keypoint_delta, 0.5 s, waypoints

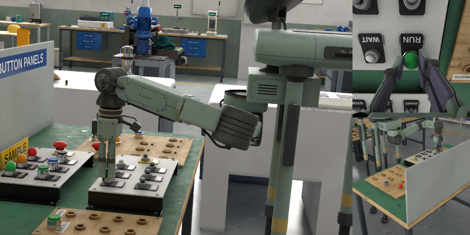R -160 453 1441, 0 100 0, -12 0 -99, 26. Base. Camera 532, 1 20 98, 100 -6 0

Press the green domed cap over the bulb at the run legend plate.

R500510500497500474503500526 B500500500
